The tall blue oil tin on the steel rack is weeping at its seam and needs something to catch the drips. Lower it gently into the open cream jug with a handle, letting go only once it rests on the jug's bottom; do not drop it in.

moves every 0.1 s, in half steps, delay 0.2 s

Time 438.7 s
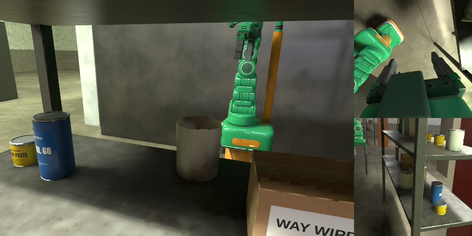C517 R568504491491600500437494422094e595431554

hold
R493500495498502500500
R483504489494504499500
R467510481489508498500
R451514472485514499500
R434518462479520499500
R420520453475522497500
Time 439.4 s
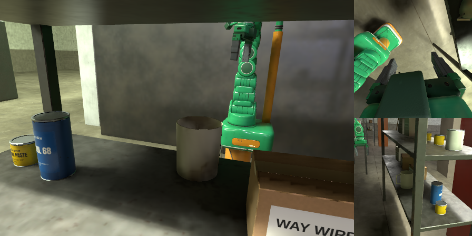C517 R563505487491599495434490426094e592431554

R411522452473524498500
R409524451473524498500
R408522449471526498500
R408520449471526498500
R409520451471524498500
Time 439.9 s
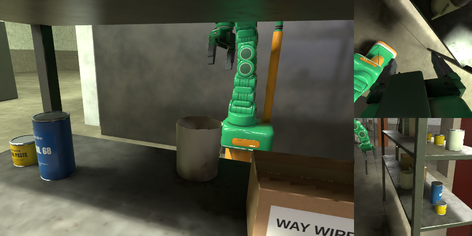C517 R540511474490596474419477446094e577435551

R408520449471526500500
R406518447471526500500
R407516449471526498500
R408514449471526498500
R407516449469526501500
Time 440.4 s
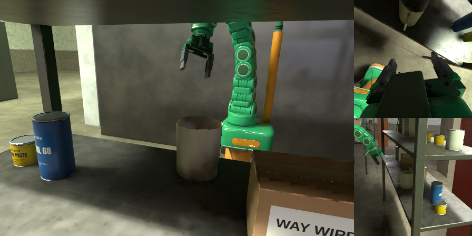C517 R514517460484587454409469473094e561442547

R406516447469526501500
R407514449471526498500
R408514449471524498500
R408516447471526498500
R408516447471526498500
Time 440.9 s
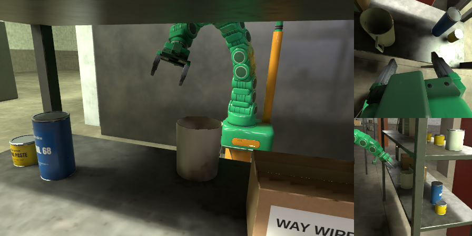C517 R488520445472573437405468504094e545451541

R408516449471526500500
R408514447471526500500
R410510447469526501500
R412514446471526498500
R412516444471526498500
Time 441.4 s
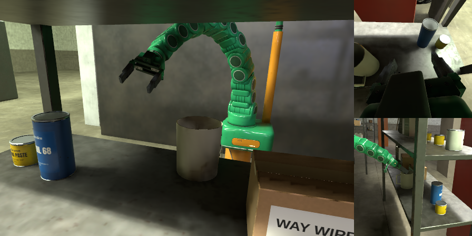C517 R463524431458556429409475533094e531463530

R412516444471526500500
R413514444471528500500
R419518442471526500500
R419514442471526500500
R436516451477520499500
